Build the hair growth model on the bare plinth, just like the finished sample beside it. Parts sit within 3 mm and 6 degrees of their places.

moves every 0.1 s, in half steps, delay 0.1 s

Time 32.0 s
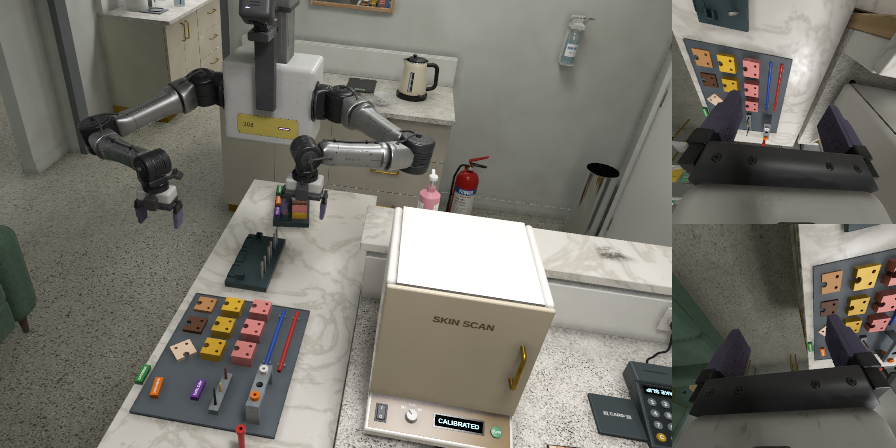C534 R387712563500600500599500484094e330674621 L488694559500600500599500484094e563658589

hold
R500496500 L500496500
R500490500e500490500 L500490500e500490500
R500478500e500478500 L500480500e500478500
R500468500e500468500 L500470500e500468500
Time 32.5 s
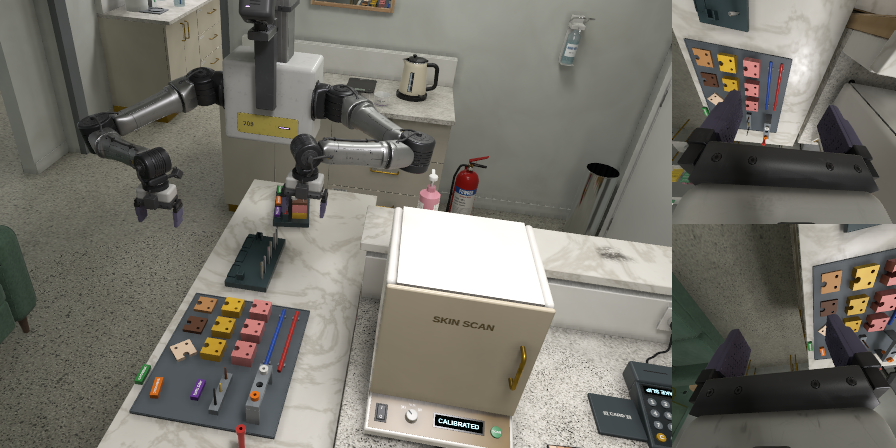C534 R387710563500600500599500484094e330674621 L488693559500600500599500484094e563657589

R500460500e500462500 L500460500e500462500
R500454500e500456500 L500452500e499456499
R500448500e501452499 L499448499e499454499
R499450499e500454500 L499450499e499454499
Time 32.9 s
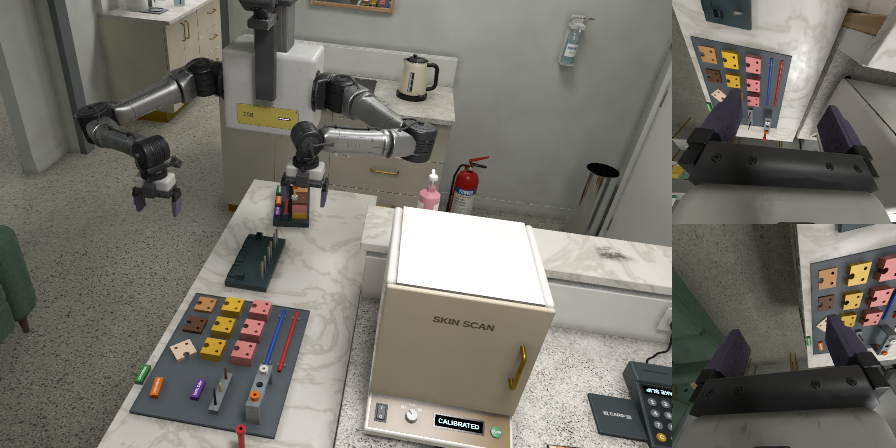C534 R387701563500600500599500484094e330665621 L488683559500600500599500484094e563649589

R500458500e500456500 L500456500e500456500
R500458500e500456500 L501458501e500456500
R500456500e500456500 L501458501e500456500
R500456500e500456500 L500456500e500456500
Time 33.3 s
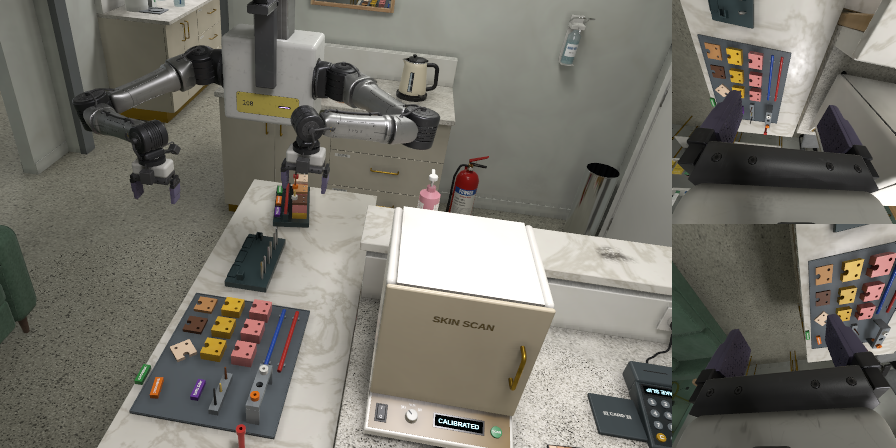C534 R387690563500600500599500484094e330655621 L488673559500600500599500484094e563639589

R500458500e500458500 L500456500e500456500
R500458500e500458500 L500458500e500458500
R500458500e500458500 L500458500e500458500
R500458500e500458500 L500458500e500458500
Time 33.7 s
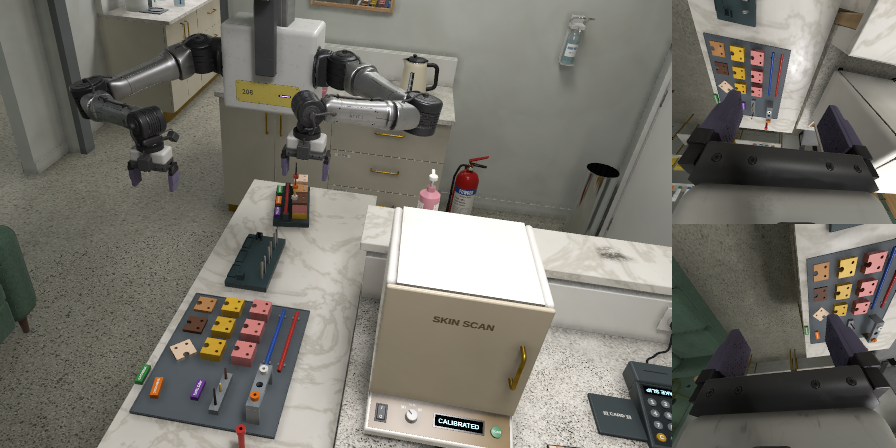C534 R387681563500600500599500484094e330646621 L488663559500600500599500484094e563629589

R500458500e500458500 L500458500e500458500
R500460500e500458500 L500460500e500460500
R500460500e500458500 L500460500e500460500
R500458500e500460500 L500460500e500458500
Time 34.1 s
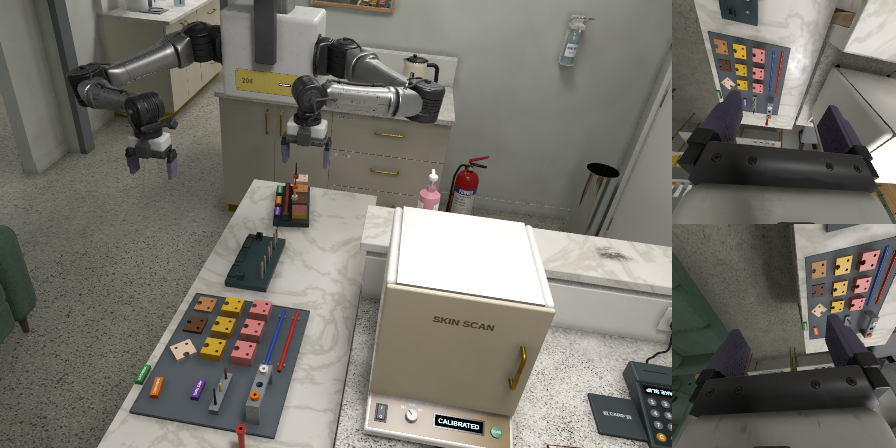C534 R387670563500600500599500484094e330634621 L488653559500600500599500484094e563618589

R500460500e500460500 L500460500e500460500
R500462500e500462500 L500462500e500462500
R500464500e500462500 L500464500e500462500
R500466500e500464500 L500466500e500462500
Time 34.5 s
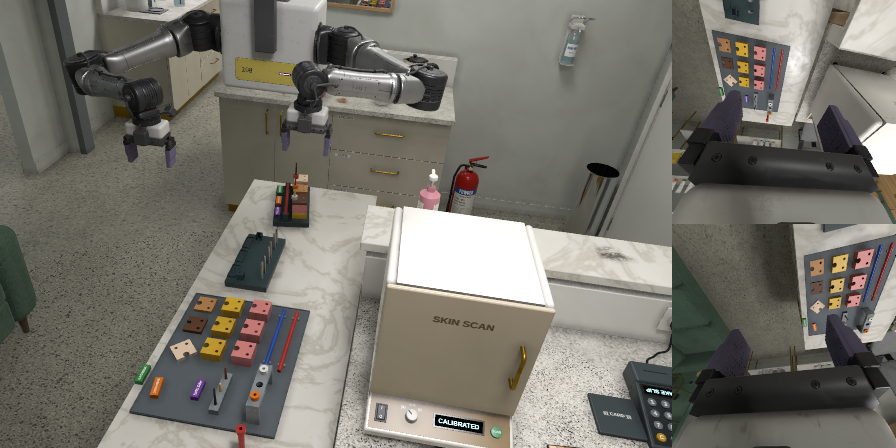C534 R387663563500600500599500484094e330627621 L488645559500600500599500484094e563611589

R500472500e500468500 L500472500e500468500
R500482500e501476501 L500482500e500478500
hold
hold
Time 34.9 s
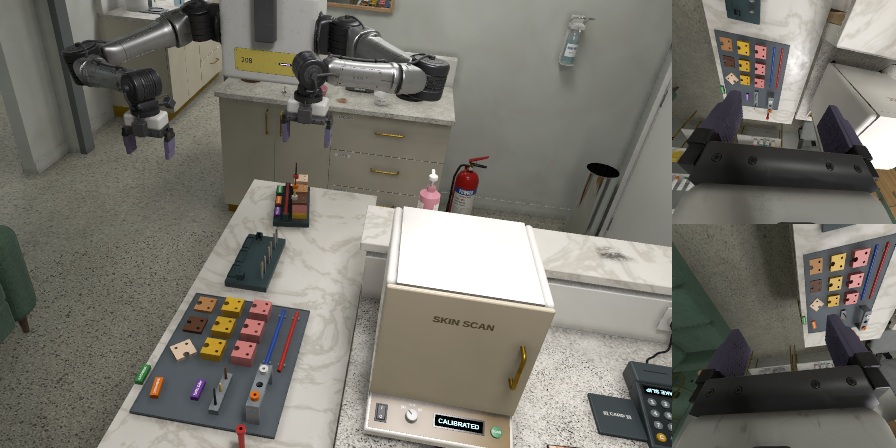C534 R387658563500600500599500484094e330620621 L488640559500600500599500484094e563604589

hold
hold
hold
R500492500
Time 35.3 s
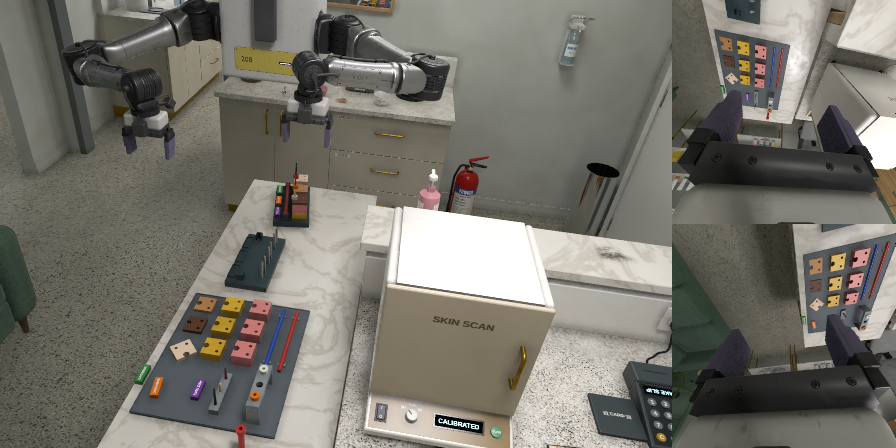C534 R387658563500600500599500484094e330620621 L488640559500600500599500484094e563604589

R500482500
R500468500
R500456500
R500448500
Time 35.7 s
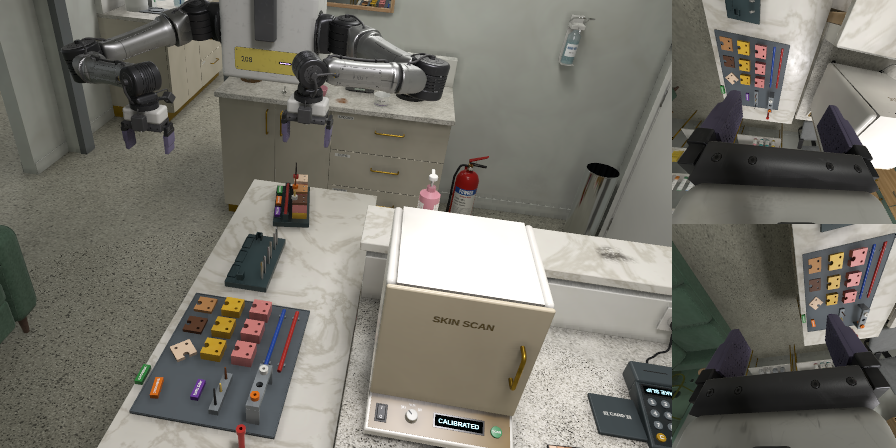C534 R387651563500600500599500484094e330617620 L488640559500600500599500484094e563604589

R500444500
R500452500
R500464500e499468496
R500476500e496466499
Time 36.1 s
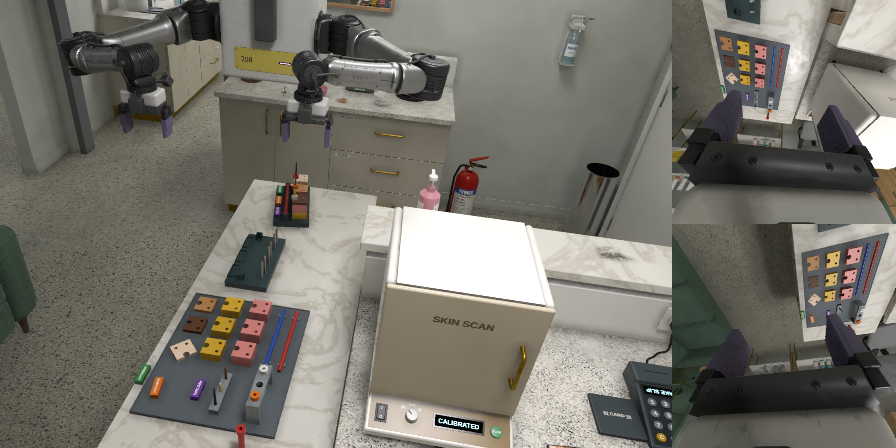C534 R387641563500600500599500484094e330612619 L488640559500600500599500484094e563604589

R499484499e499478499
R500492500e500490500
Re501496499
hold
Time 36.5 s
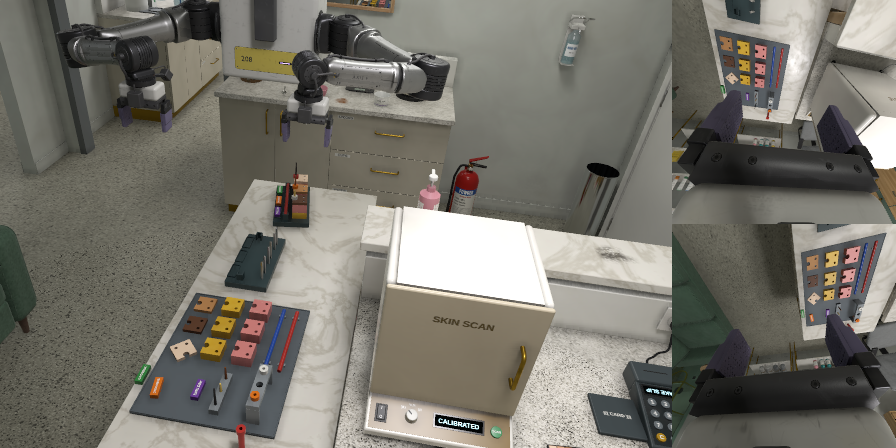C534 R387639563500600500599500484094e330608619 L488640559500600500599500484094e563604589

hold
hold
B503500505
B509500513
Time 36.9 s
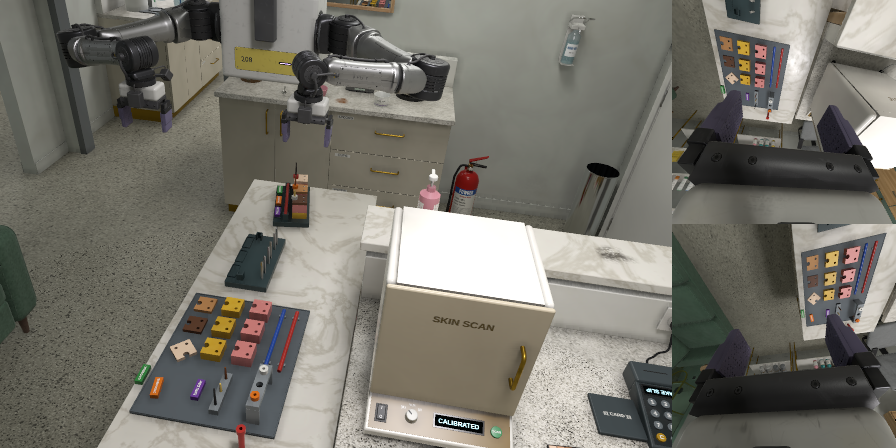C534 R387639563500600500599500484094e330609619 L488640559500600500599500484094e563604589

B516500522
B523500531
B528499540
B534498548
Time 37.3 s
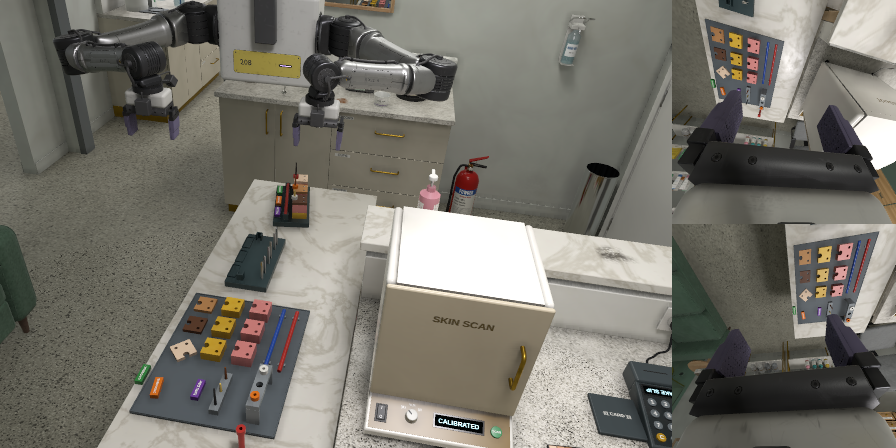C534 R396639550500600500600500492094e334609605 L497640554500600500600500492094e568604590

B539497555
B542494561
B545492566
B547490571
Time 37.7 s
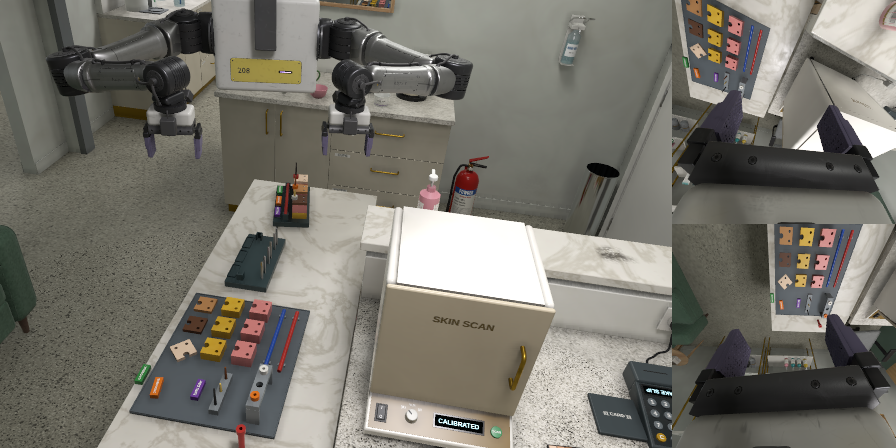C534 R419639521499600500599501512094e349609559 L518640545500600500599500512094e582604595

B548486576
B548483578
B547481579
B544479580
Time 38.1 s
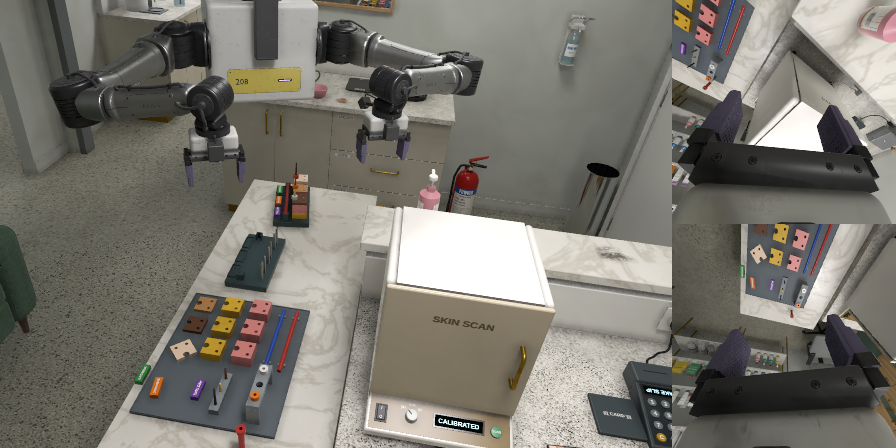C534 R446639498499600500595500532094e366609526 L537640542500600500595500532094e588604602

B540477580
B536476578
B532476575
B528477571
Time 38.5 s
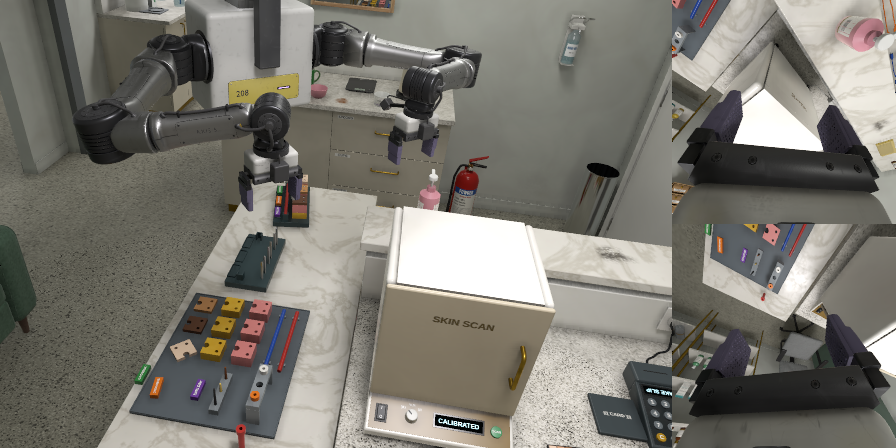C534 R480639481499600500582500557094e400609482 L556640547500600500582500557094e590604621

B524478566
B519479561
B516482555
B513485548
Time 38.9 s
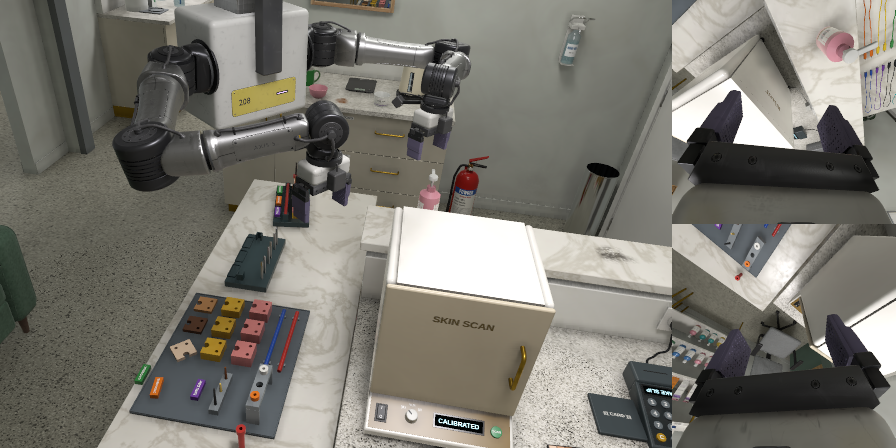C534 R501639477499600500571501570094e420609467 L565640556500600500571500570094e586604633

B509487541
B506490532
B504493522
B502496513
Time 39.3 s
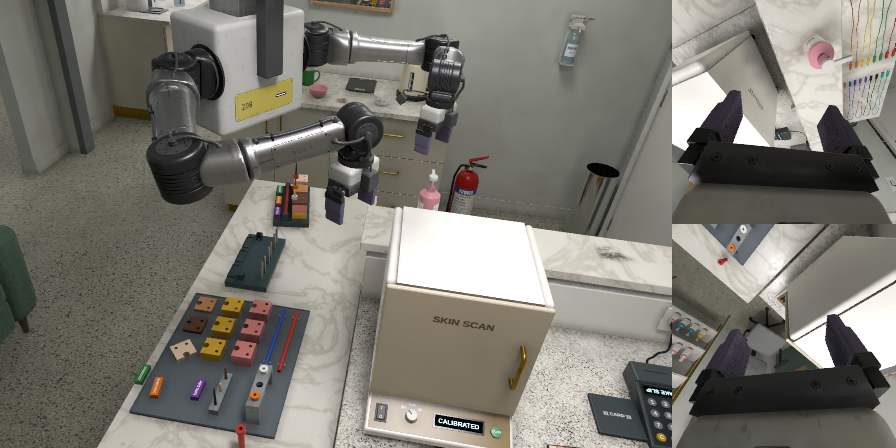C534 R516639479500600500562500578094e439609457 L569640564500600500562500578094e580604645

hold
hold
hold
hold
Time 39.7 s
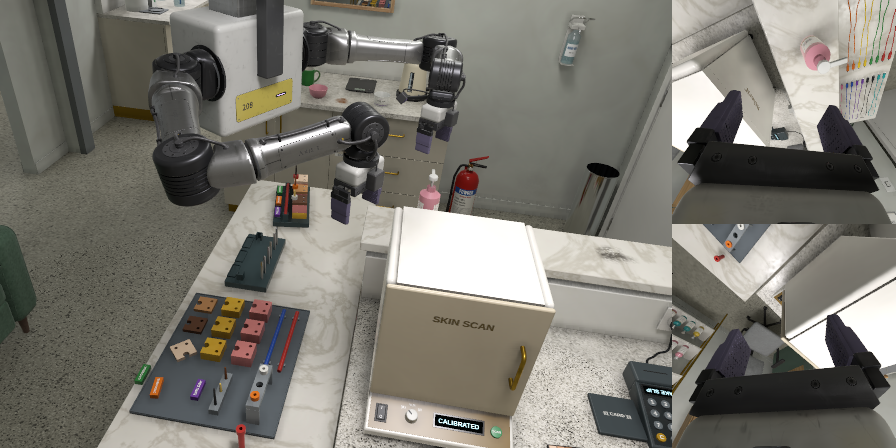C534 R516639479500600500562500579094e440609456 L569640565500600500562500579094e579604646

R496500504500502500460
R490504510500504500460
R482524516500510500460
R473548522500514500460
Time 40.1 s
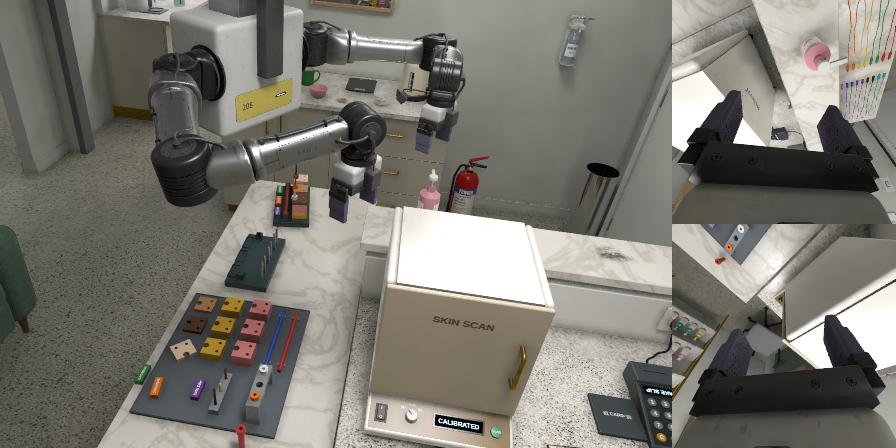C534 R514641481500600500565500576081e438610456 L569640565500600500562500579094e579604646

R468570527500518500460
R464584532500520500460
R462590533500522500465
R464592534500522500500
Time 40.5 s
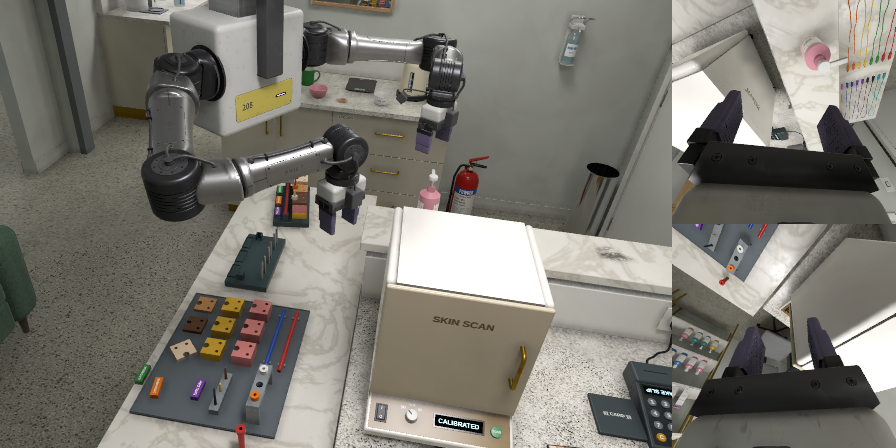C534 R506659487500600499575501566047e432619456 L569640565500600500562500579094e579604645

R464592532500522500500
R464592532500522500500e475542506
R464592532501522499500e473540507
R465594530503522500500
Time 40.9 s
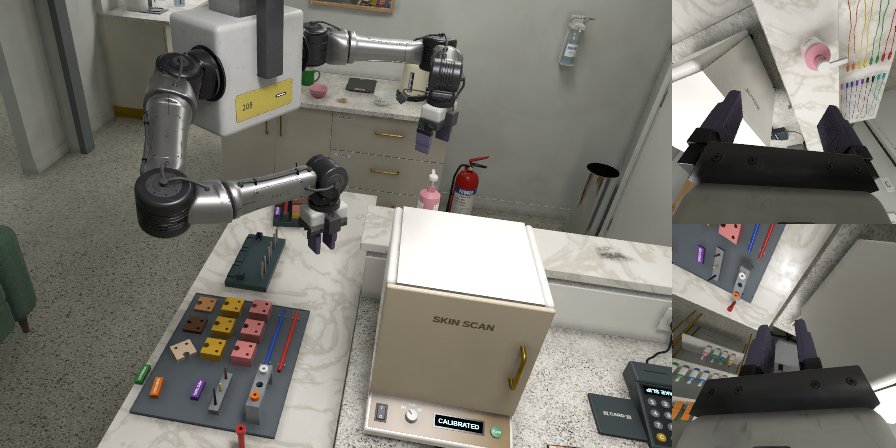C534 R499677494500600499584501554028e427627457 L569640565500600500562500579094e579604646

R465594530501522501500
R466594531500524500500
R466592531499524499500
R465594530500522500500
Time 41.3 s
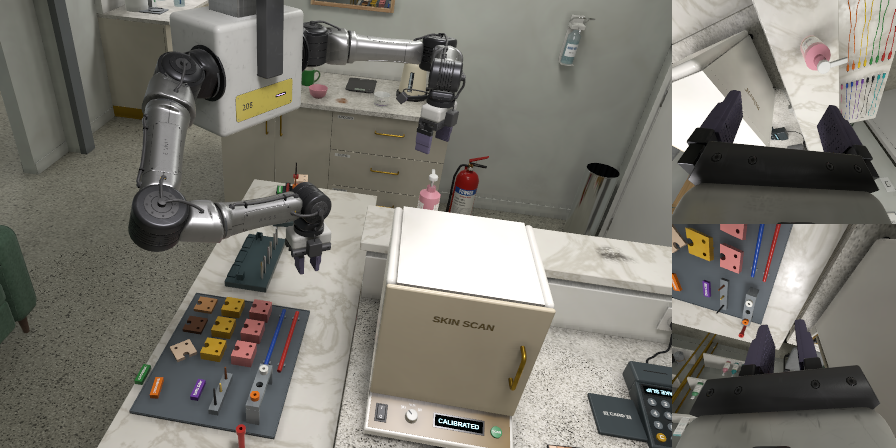C534 R492698500500600500593500538028e422638460 L569640565500600500562500579094e579604646

R465594530500522500500e482546521
R466594529500522500500e483544523
R468594527500522500500e483546526
R466596529500522500500e483548528
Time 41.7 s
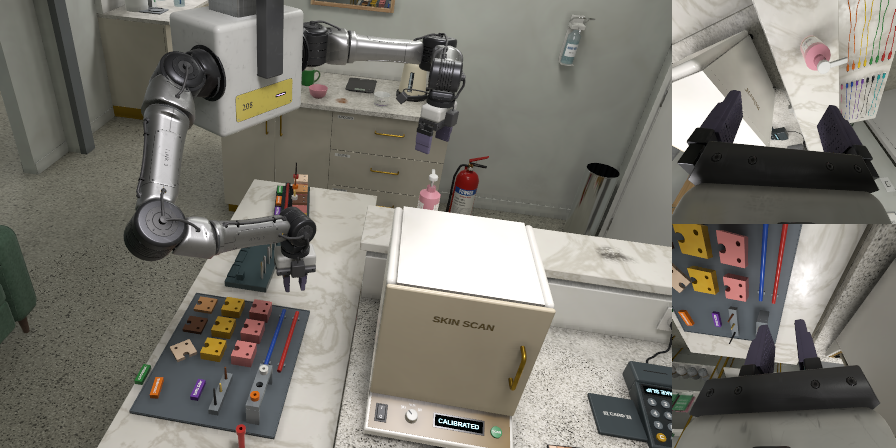C534 R484719507499600500598501521028e418648465 L569640565500600500562500579094e579604645

R469594529500522500500e483548531
R471594527500522500500e486548534
R471596524499522499500e488546535
R472596523499522499500e489546537
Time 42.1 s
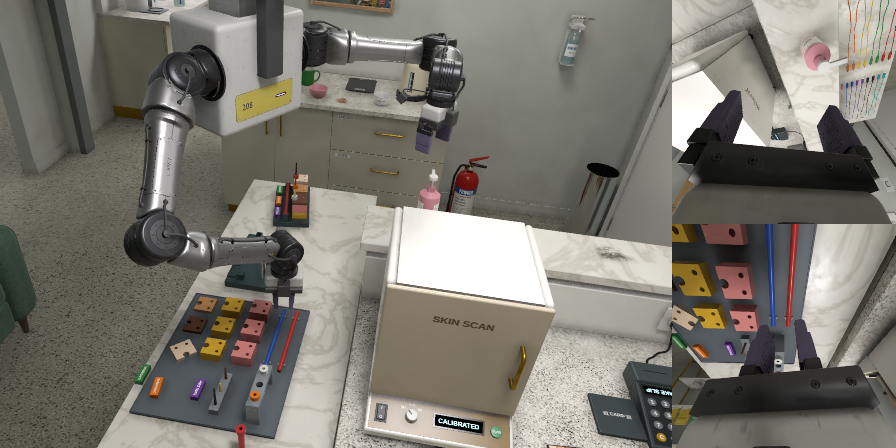C534 R477743513500600500600500502028e414662474 L569640565500600500562500579094e579604645

R478586520500520500500e493540535
R485574516501518499500
R489560509501514499500
R492548506500510500500
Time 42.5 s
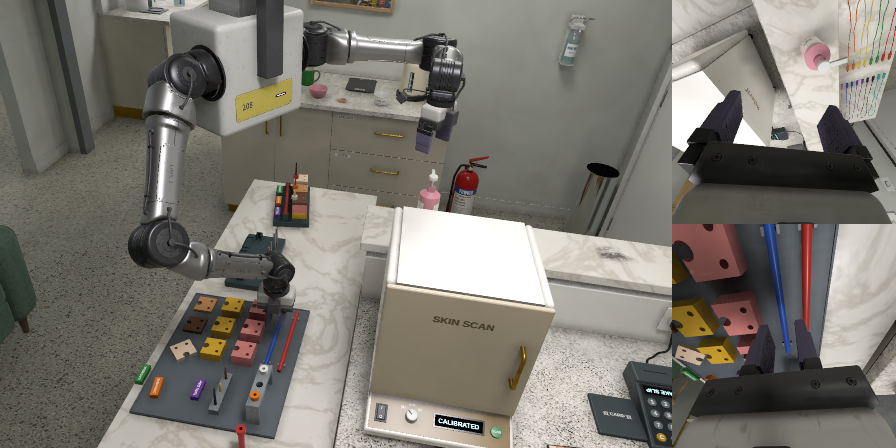C534 R472760517500600500599500489028e413670481 L569640565500600500562500579094e579604645

R497532503500506500500
R500518500500504500500
R499508499
hold
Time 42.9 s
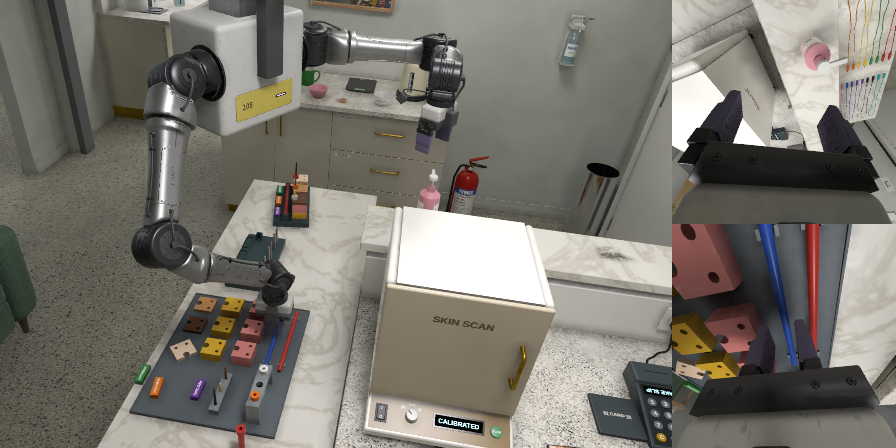C534 R472765517500600500599500485028e414672484 L569640565500600500562500579094e579604645

hold
hold
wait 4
Re482512516
Re469524529
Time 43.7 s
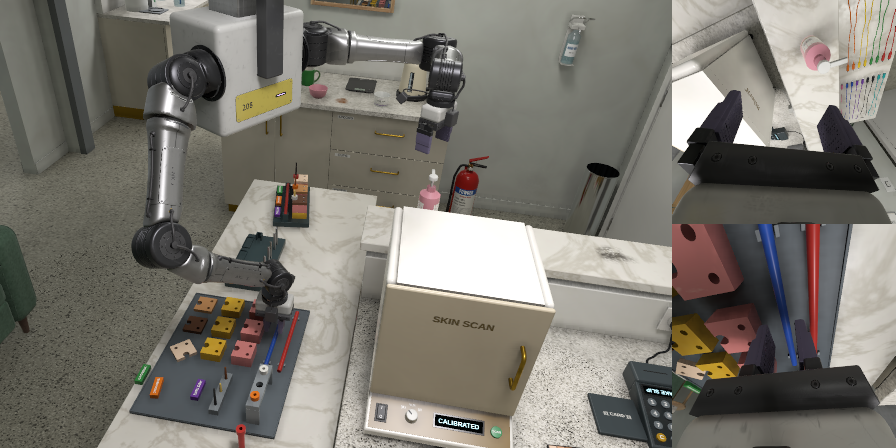C534 R472765517500600500599500485028e414672484 L569640565500600500562500579094e579604646

Re468526533
Re471524533
R501500499e471522536
Re475522534
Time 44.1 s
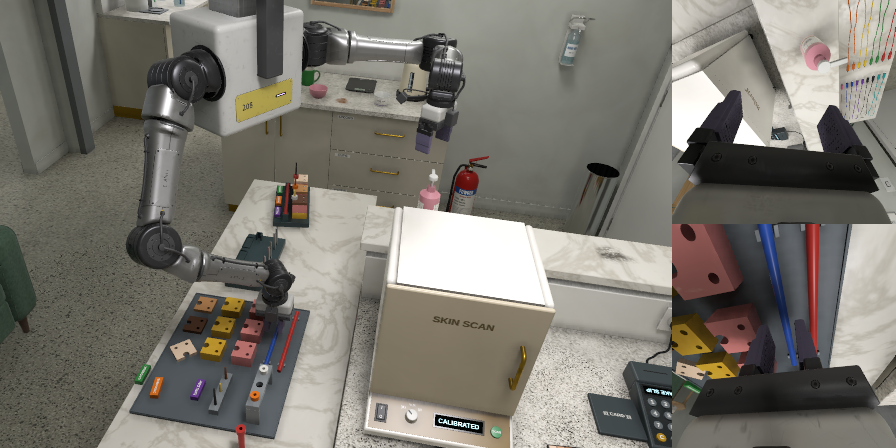C534 R472765517500600500599500485028e407677491 L569640565500600500562500579094e579604646

hold
hold
hold
R500510500
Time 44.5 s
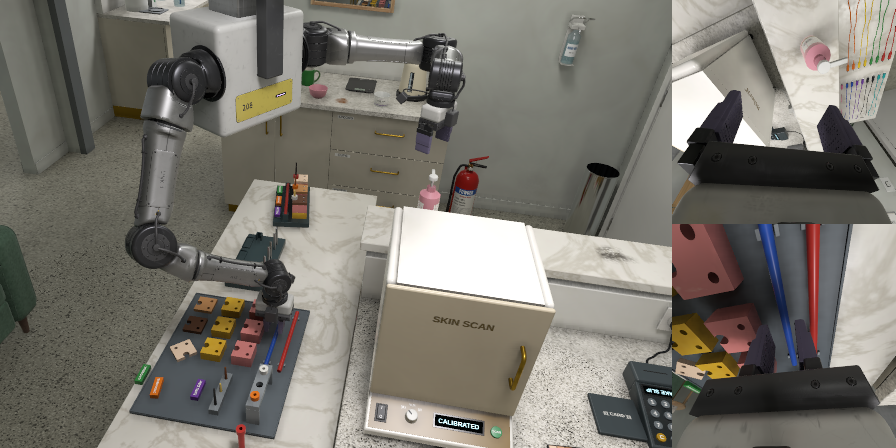C534 R472765517500600500599500485028e404680495 L569640565500600500562500579094e579604645

R499522499
R500536500
R500542500
R500534500
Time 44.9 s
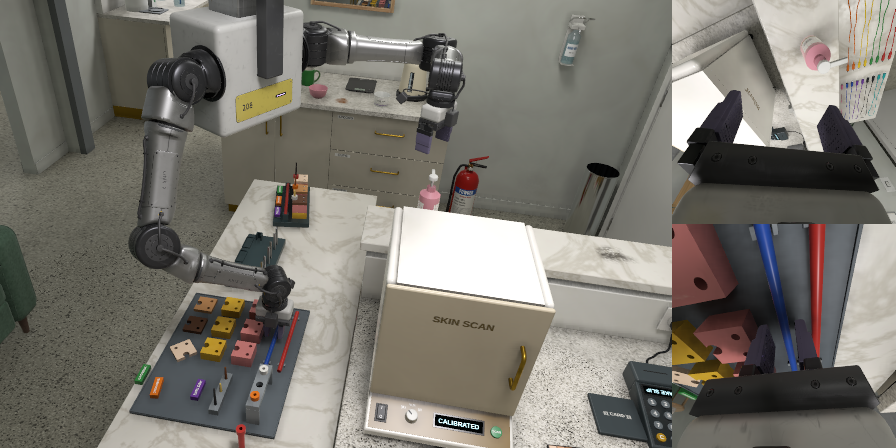C534 R472771517500600500599500485028e405681497 L569640565500600500562500579094e579604645

R499522499
R499510499
hold
hold
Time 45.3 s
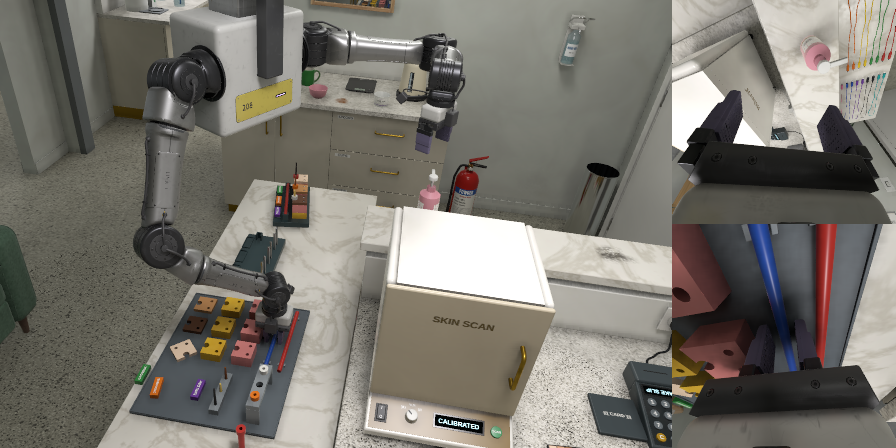C534 R472775517500600500599500485028e407683499 L569640565500600500562500579094e579604645

R500500500499502499479
hold
R500500500500500500500
hold
hold
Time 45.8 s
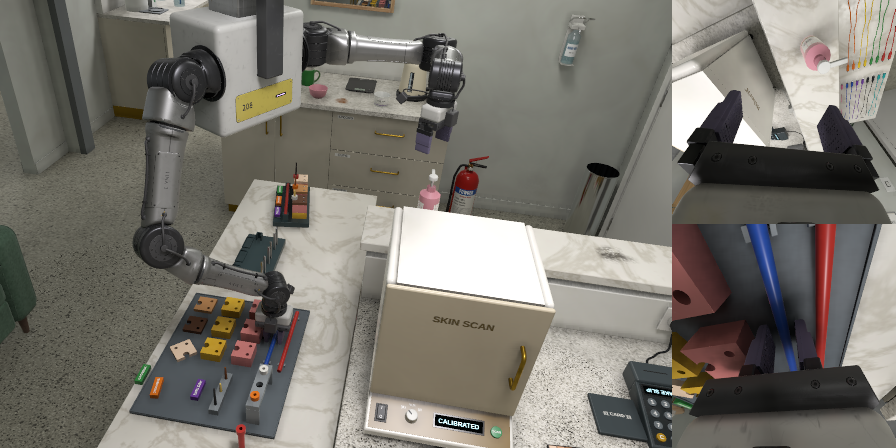C534 R472775517500600500599499485026e406683499 L569640565500600500562500579094e579604645

hold
hold
hold
R497500500500500500496
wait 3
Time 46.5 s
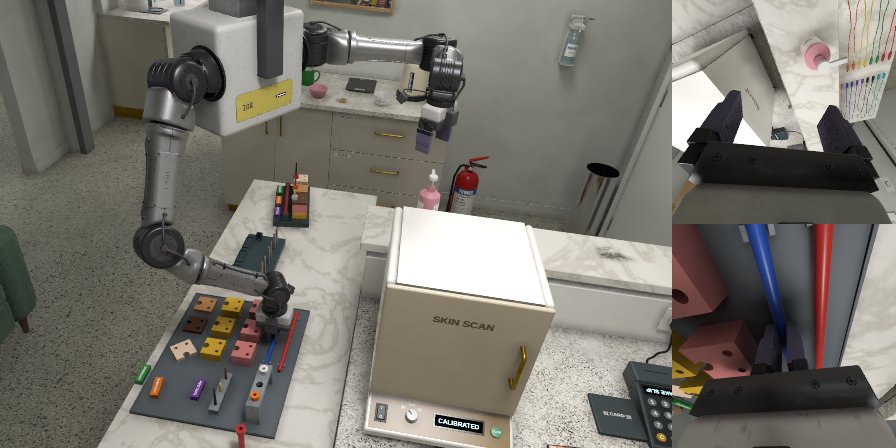C534 R472775517501600500599499485010e406683499 L569640565500600500562500579094e579604646

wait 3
R497490500
R499476501
R497454506
R496436516
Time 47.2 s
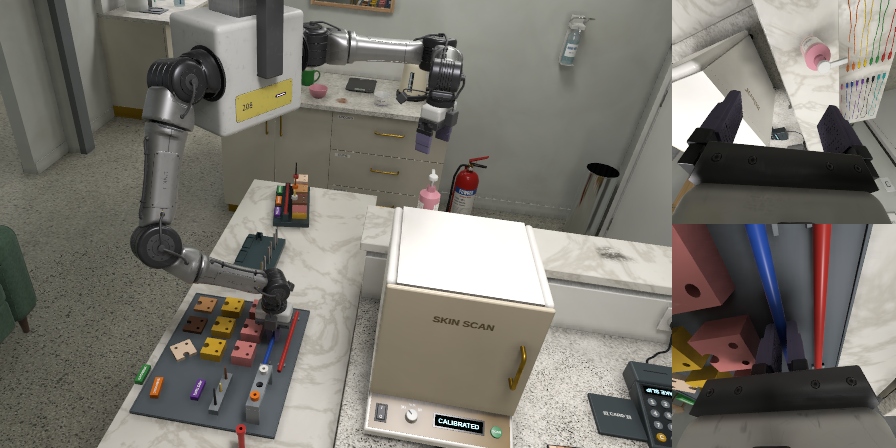C534 R472771517500600500599499485010e405682498 L569640565500600500562500579094e579604645

R488426538
R480428564501500501500e475492497
R474444587e479502513
R470460597e481514529
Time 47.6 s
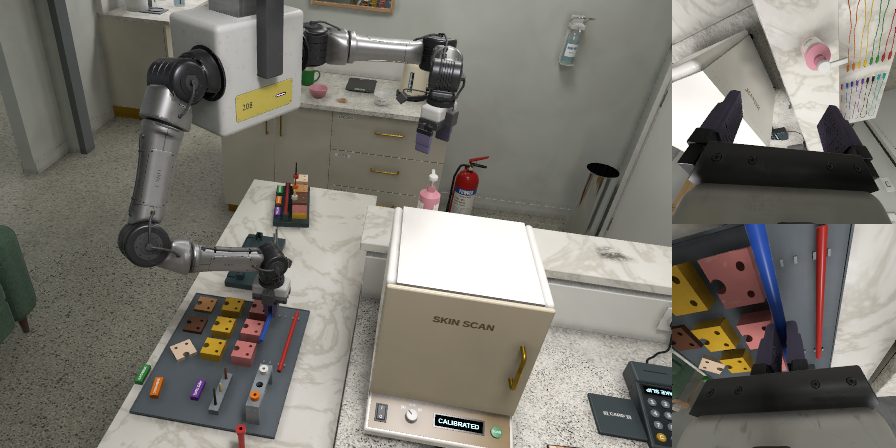C534 R469755528500600500599500485010e399680496 L569640565500600500562500579094e579604645

R467478605e483522540
R466488606e486524548
R469492606503500500500e488524555
R467494605e488524558
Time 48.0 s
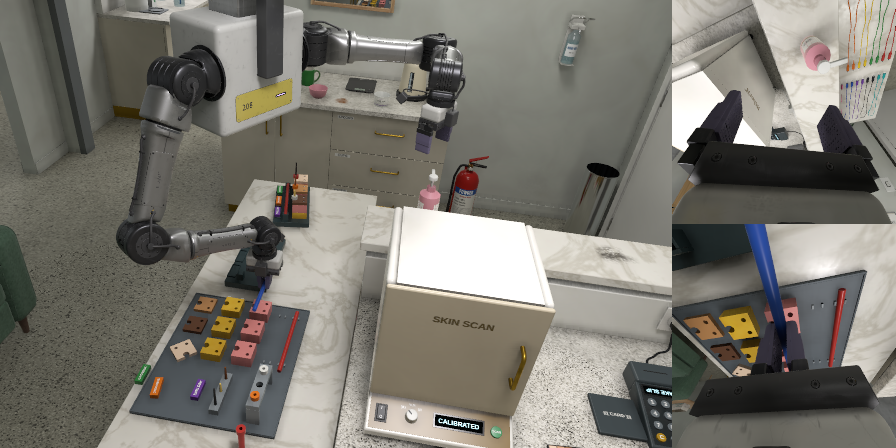C534 R461751550500600500599500485010e396684504 L569640565500600500562500579094e579604646

R466494606e489524562
R466492606e491522564
R467494608e492518568
R467496605501500499500e492516571
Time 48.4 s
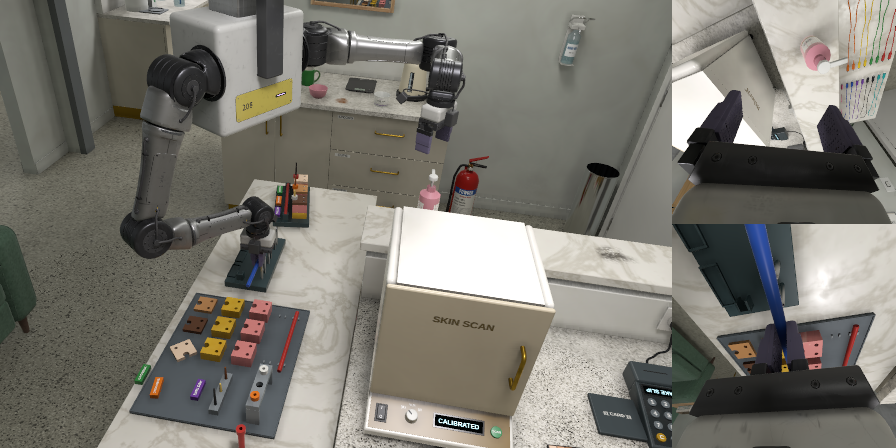C534 R453749577500600501599500485010e393690522 L569640565500600500562500579094e579604645

R467504605503500500500e492514571
R467514599e495512571
R473528588e499510564
R478540571
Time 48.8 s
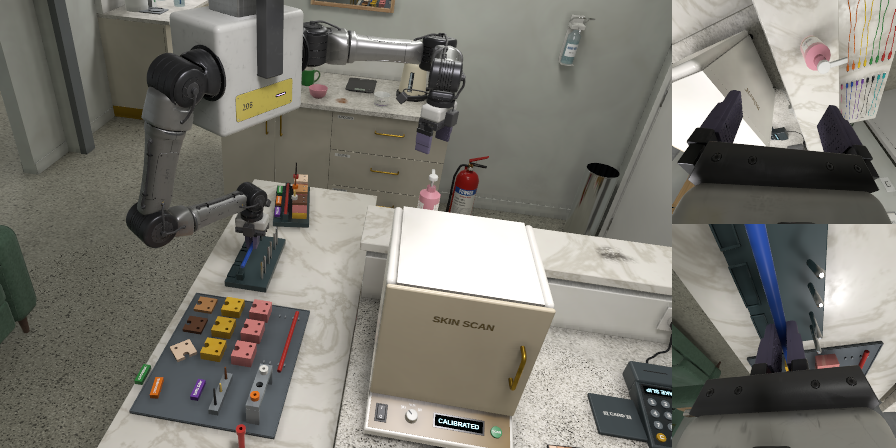C534 R446752598500600502599500485010e392693537 L569640565500600500562500579094e579604645

R486546543
R493546521
R497536506
R500520503
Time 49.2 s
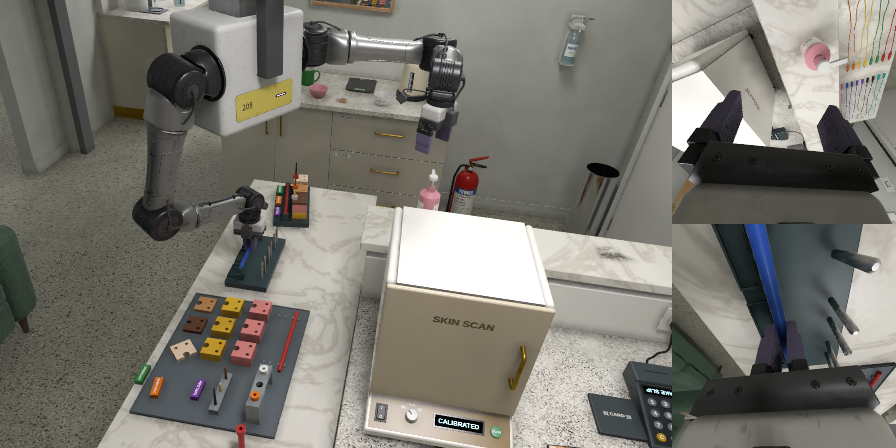C534 R444761605500600502599500485010e393694543 L569640565500600500562500579094e579604645

R500508500
hold
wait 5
R500502497
R500502497501500499500
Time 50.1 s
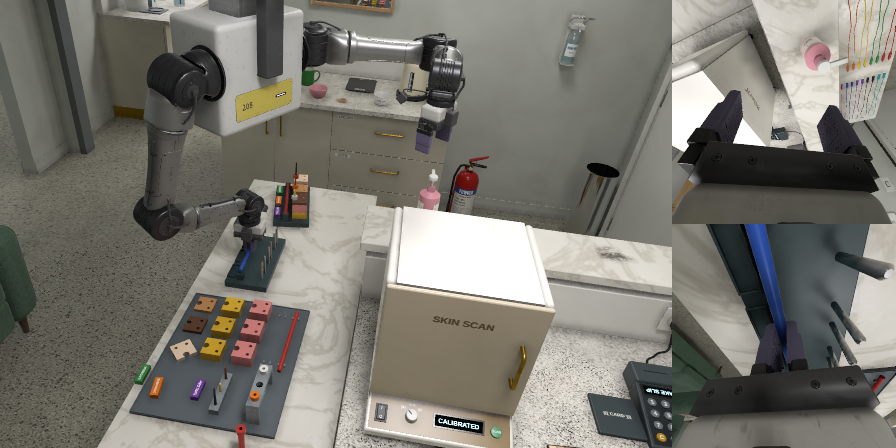C534 R444763605500600502599500485010e393694544 L569640565500600500562500579094e579604645

R499506499
R500510500
R500508497e508500494
R500504494
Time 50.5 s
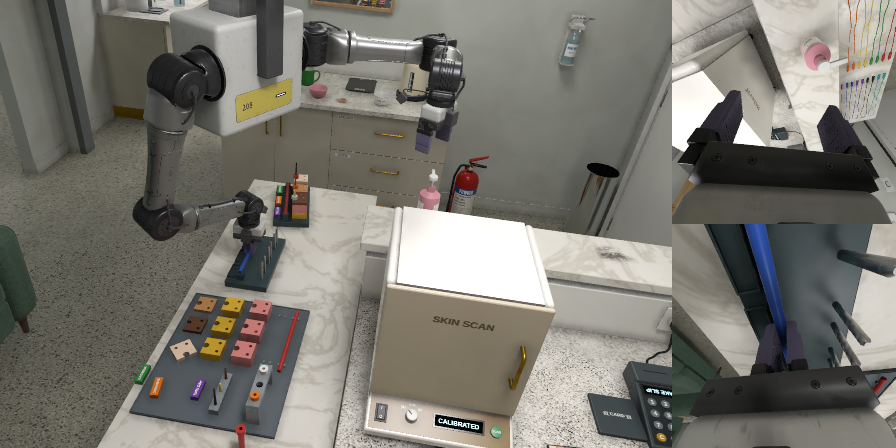C534 R444765604501600503599500485010e394694543 L569640565500600500562500579094e579604646

R500506494499500501500
R499510499
R501518501497500500500
R500524500494500500500
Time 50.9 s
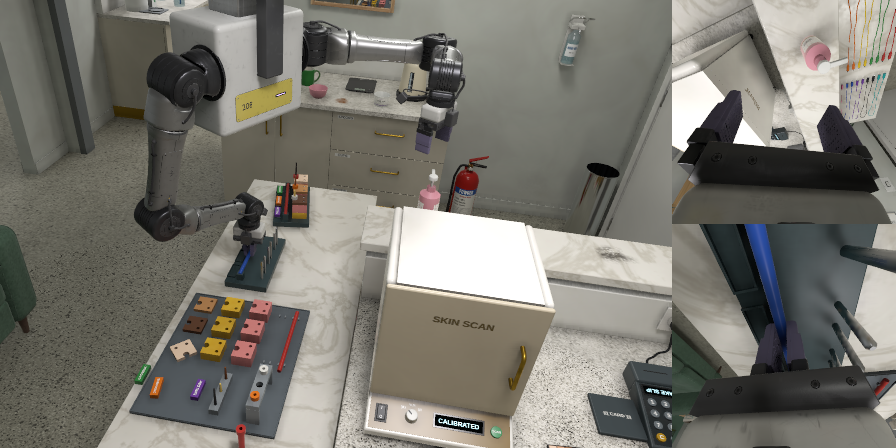C534 R444766604500600502599500485010e394694543 L569640565500600500562500579094e579604645

R499520501
R500514503
R500508500
hold
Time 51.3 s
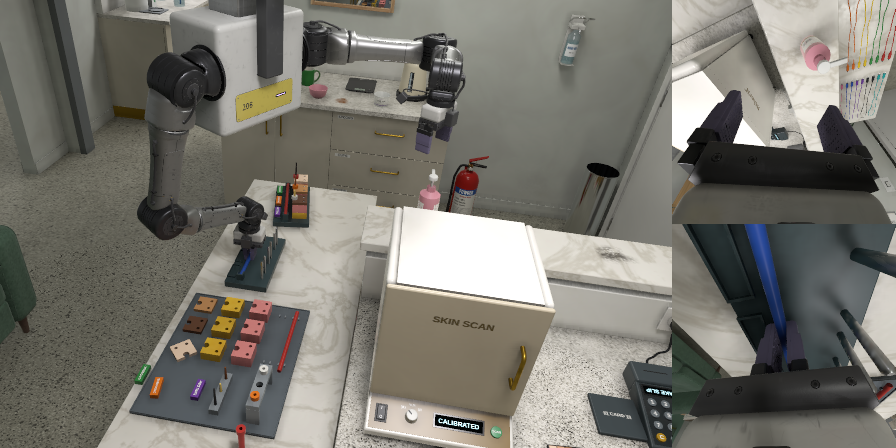C534 R443771604500600500599500485010e395694545 L569640565500600500562500579094e579604646

R500502500
hold
hold
R500502500500498500510
R500502500500498500504
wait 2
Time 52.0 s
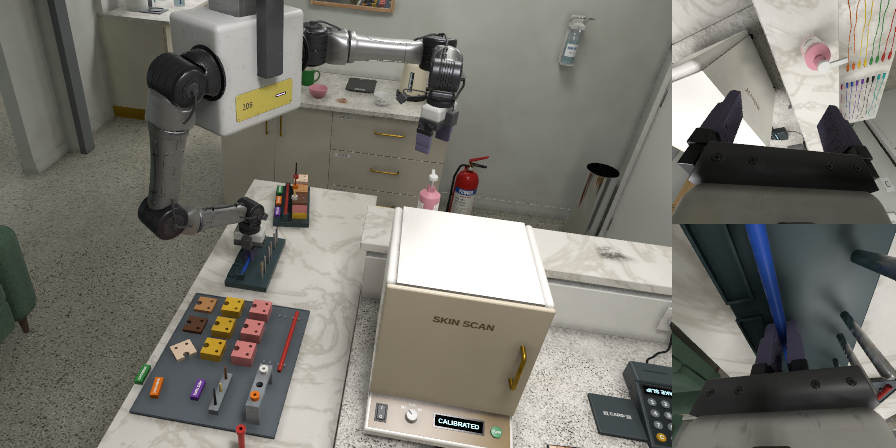C534 R444771604500600500599500485013e396694545 L569640565500600500562500579094e579604646

R494502500501500501500
hold
hold
hold
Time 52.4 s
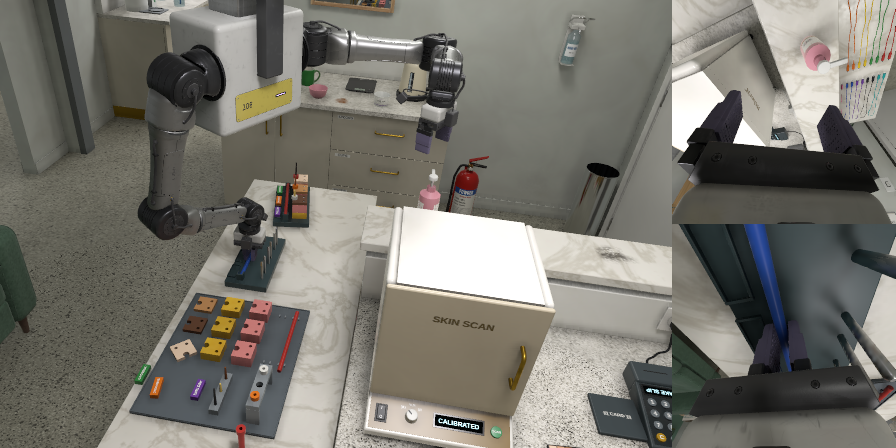C534 R444771604500600500599500485014e396694545 L569640565500600500562500579094e579604646

hold
R500488500
R500474500
R501454496e490498485
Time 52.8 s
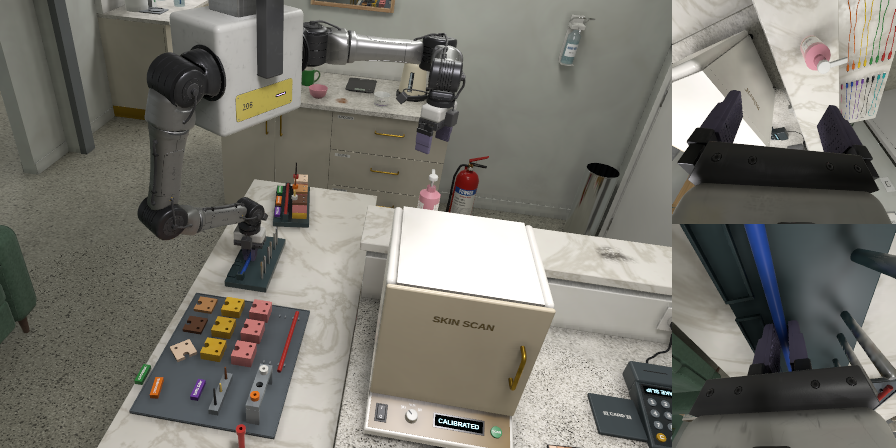C534 R444770604500600500599500485014e395694545 L569640565500600500562500579094e579604646

R506436489e490498476
R515428464e491496463
R526430439e495494451
R536450415e502494438
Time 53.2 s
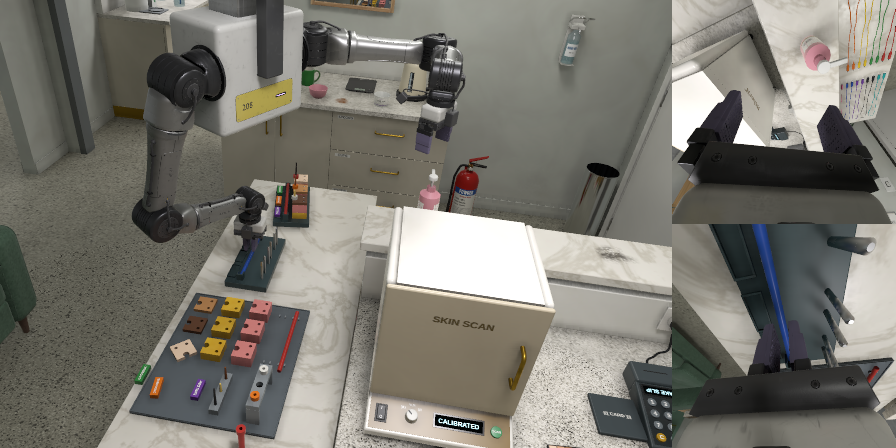C534 R445757600500600501599500485014e393693540 L569640565500600500562500579094e579604646

R541472403500500500514e509492433
R544492398e513490432
R546504396e518488433
R544510398e519486438
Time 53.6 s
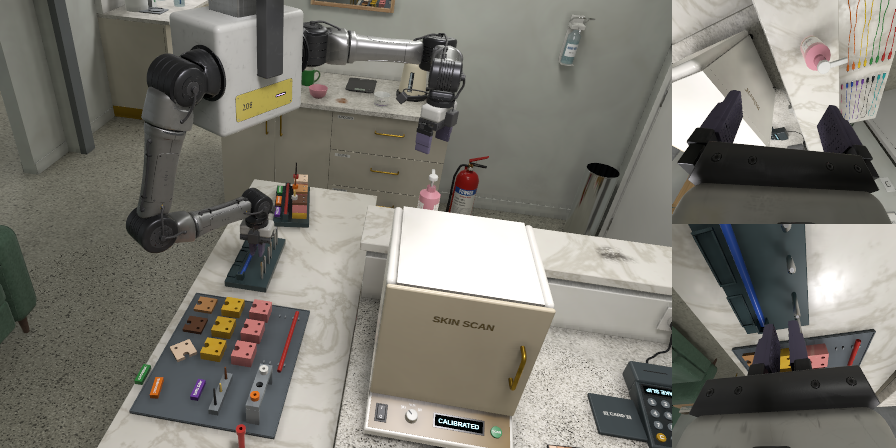C534 R454750580500600501599500485014e394691525 L569640565500600500562500579094e579604646

R544510398e519484440
R544510398e519482443
R543510399e519482446
R544510401e522482449
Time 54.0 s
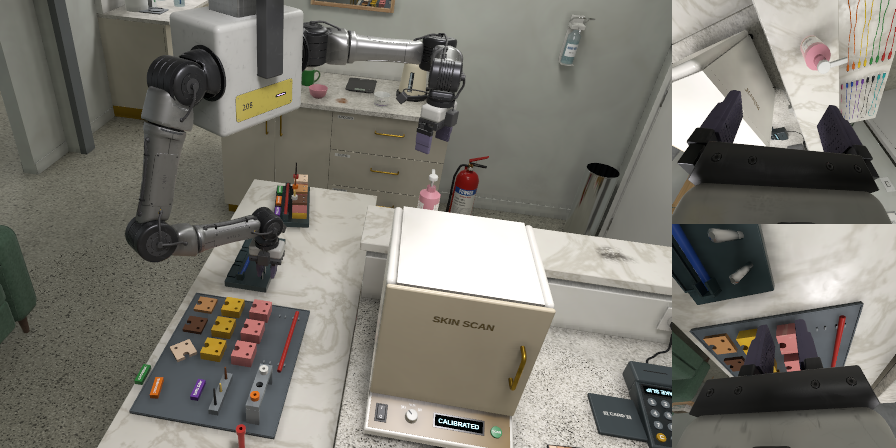C534 R465752555500600501599500485028e399687509 L569640565500600500562500579094e579604646

R544512398e524480453
R543512399e525480457
R541516403e525482463
R539520412499502499500e527486470
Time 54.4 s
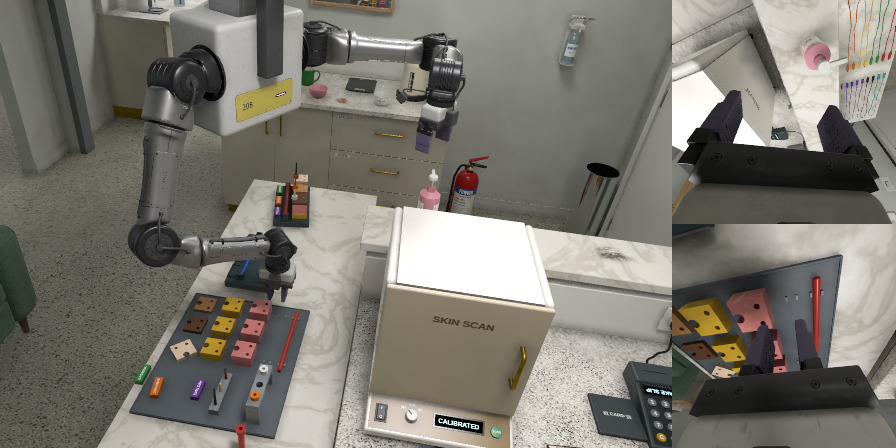C534 R473755535500600501599500485028e403683501 L569640565500600500562500579094e579604646

R533524423
R525528440
R517528460
R508524480
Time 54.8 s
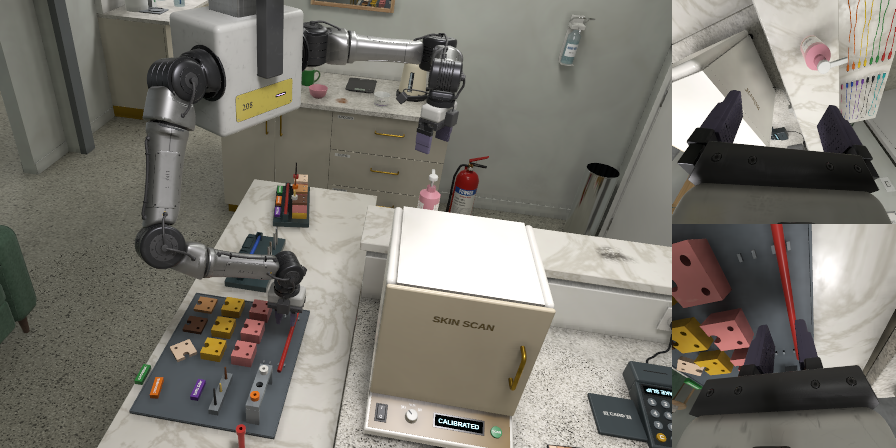C534 R481760518500600500599500484028e409681496 L569640565500600500562500579094e579604645

R504518493
R501510499
hold
hold
